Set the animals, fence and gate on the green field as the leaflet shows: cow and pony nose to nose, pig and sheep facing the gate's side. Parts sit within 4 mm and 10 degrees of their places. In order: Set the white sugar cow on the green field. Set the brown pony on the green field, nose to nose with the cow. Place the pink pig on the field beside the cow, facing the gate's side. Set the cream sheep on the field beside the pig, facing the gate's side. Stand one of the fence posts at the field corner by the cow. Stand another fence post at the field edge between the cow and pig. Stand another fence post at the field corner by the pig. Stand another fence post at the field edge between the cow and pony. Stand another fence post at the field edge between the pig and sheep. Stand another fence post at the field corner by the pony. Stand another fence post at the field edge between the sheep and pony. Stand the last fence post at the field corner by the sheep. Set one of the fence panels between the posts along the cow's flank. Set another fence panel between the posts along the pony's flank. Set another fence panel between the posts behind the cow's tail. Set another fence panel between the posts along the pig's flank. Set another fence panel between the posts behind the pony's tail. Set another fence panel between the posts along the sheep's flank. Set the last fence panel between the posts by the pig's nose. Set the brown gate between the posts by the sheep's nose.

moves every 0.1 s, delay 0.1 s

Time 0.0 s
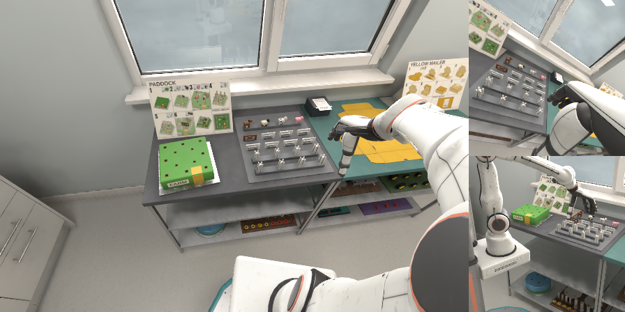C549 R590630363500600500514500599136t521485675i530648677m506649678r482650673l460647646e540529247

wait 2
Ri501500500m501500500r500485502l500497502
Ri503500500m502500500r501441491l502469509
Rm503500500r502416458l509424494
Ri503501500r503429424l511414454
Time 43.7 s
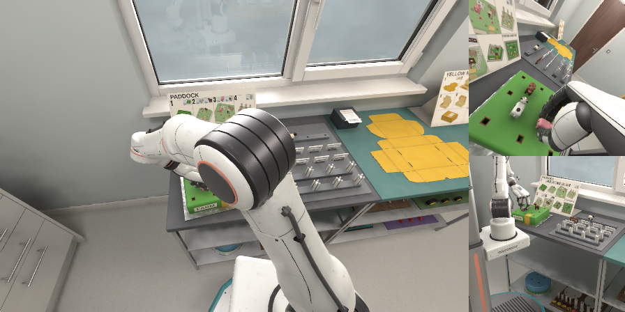C549 R469668357498600500598502519022t521542677i534584679m509586678r485561580l469560572e504547287

R502478501t500497500i500503500m500503500
R510472506t500492500i500511500m500508500r500497504l501498505
R520472514500498500500t500488500i500515500m500513500r501495505l500498505
R531482523499495500500i500514500m500512500r500498508l501497508
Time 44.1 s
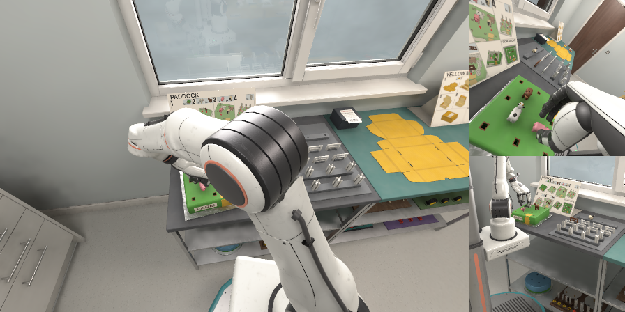C549 R472658359498600501598502519034t521537677i534592679m509593678r486559582l469558574e510543285

R538494529499491499500t501495500r500499505l500499505
R540499531500487499500r500500504l500500504
R539501529501484499500r500500503l501500502
R537501527502482500500r500500503l501500502
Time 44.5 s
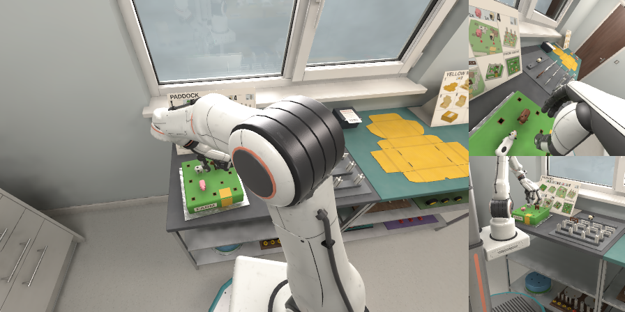C549 R486655370498600498595502532052t521529677i534602679m509602678r486557588l469557580e516541285

R537501527502482500500t500501500r500500503l501500502
R536500526502482499500r500500503l500500502
R535500526502482499500r500500503l500499502
R535500526502483499500
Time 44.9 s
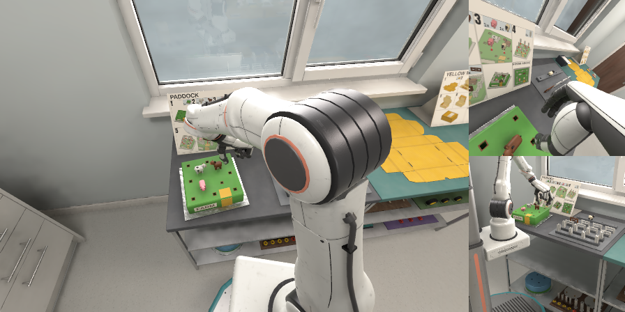C549 R502656382498600498582502557051t521530677i534602679m509602678r486557592l469557583e524537284

R535500526502483500500l501499501
R536501526501482500500
R536501526502482500500
R536500527502482500500
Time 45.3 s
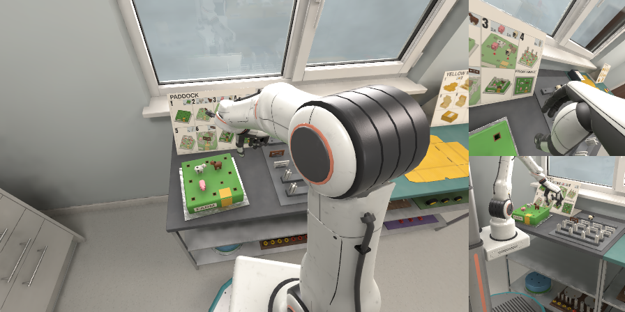C549 R517657394499600498564503577051t521530677i534602679m509602678r486557594l470555585e531536285

R535500526502483500500
R536500526502483500500
R535501526502483500500
R530500523502485500500
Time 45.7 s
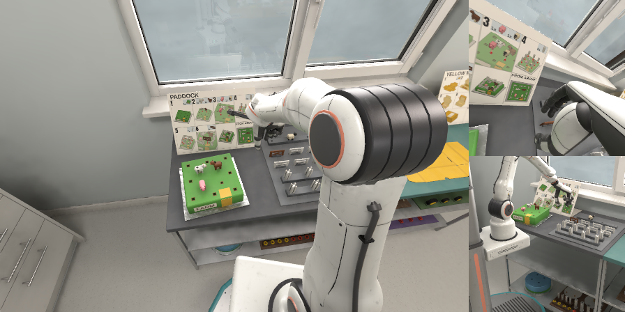C549 R535658407499600497537503593051t521530677i534602679m509602678r486557594l470555585e539538290

R527500520502487500500
R525499518502488500500
R524499517502489500500
R522499516502490500500
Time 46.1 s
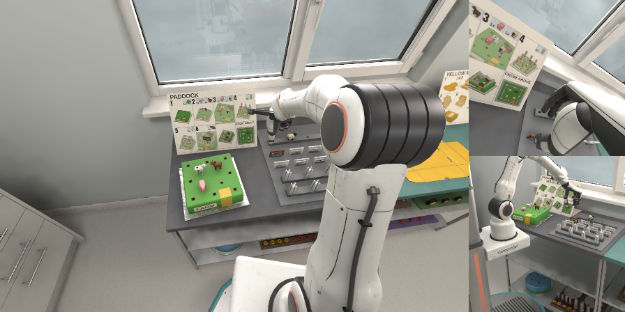C549 R546658416500600498517502598051t521530677i534602679m509602678r486557594l470555585e544541296

R522500515502490500500
R524500517502489500500
R526500519501489500500
R527501520501489501500
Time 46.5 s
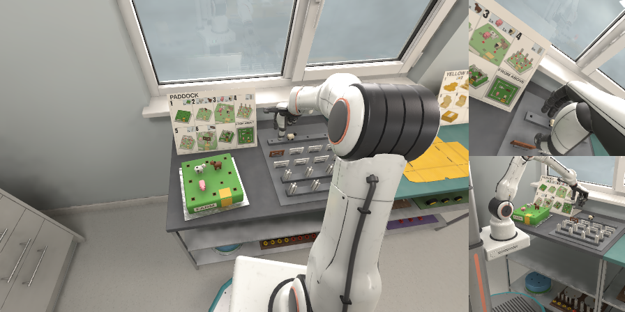C549 R556658424501600499501501600051t521530677i534602679m509602678r486557594l470555585e550545302

R531501523501491501500
R535501526501492501500
R531501523501494501500
R523501517
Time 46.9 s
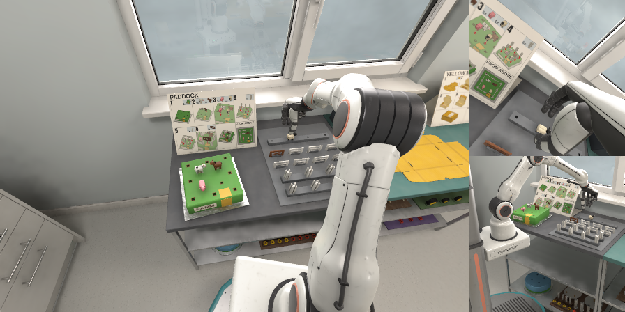C549 R570659435500600499486501599051t521530677i534602679m509602678r486557594l470555585e558554312

R512499509501500500500
R504499502
hold
hold
